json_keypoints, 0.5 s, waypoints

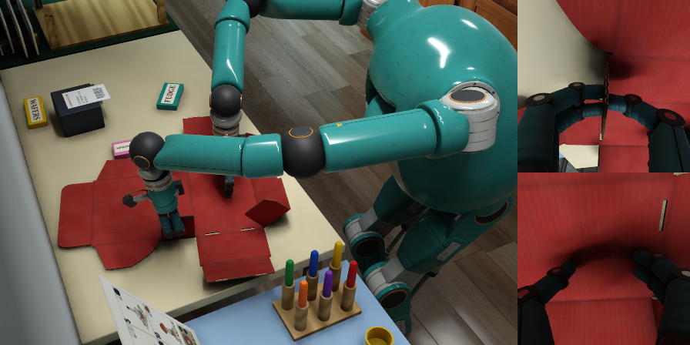R 500 -36 19, 3 -1 -100, -5 -100 1, 72, tips 0 -44 145, 12 44 146, -12 46 146. L 640 118 43, -15 -2 -99, -3 -100 3, 0, tips 0 9 129, 12 -6 130, -12 -6 130. Base. Camera 672 1051 1039, -17 -72 -67, -98 22 1
{"right": {"points": [497.0, -35.1, 138.6, 502.6, 9.5, 18.3, 498.2, -82.0, 19.0], "thumb": [0.0, -43.9, 145.0], "index": [11.5, 43.7, 146.2], "middle": [-11.5, 45.8, 145.7]}, "left": {"points": [658.0, 120.9, 162.1, 639.8, 108.2, 43.8, 640.3, 128.2, 43.2], "thumb": [0.0, 9.0, 128.8], "index": [11.5, -5.7, 130.1], "middle": [-11.5, -6.1, 129.9]}, "base": [0.0, 0.0, 0.000]}

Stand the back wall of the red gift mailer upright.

{"right": {"points": [496.4, -36.4, 128.0, 501.6, 8.3, 7.5, 497.4, -84.2, 8.6], "thumb": [0.0, -46.5, 146.2], "index": [11.5, 44.1, 146.9], "middle": [-11.5, 41.7, 147.8]}, "left": {"points": [641.0, 122.0, 167.2, 637.7, 109.0, 47.6, 638.5, 129.0, 47.0], "thumb": [0.0, -1.6, 121.0], "index": [11.5, 3.6, 124.7], "middle": [-11.5, 2.1, 124.7]}, "base": [0.0, -0.1, 0.000]}
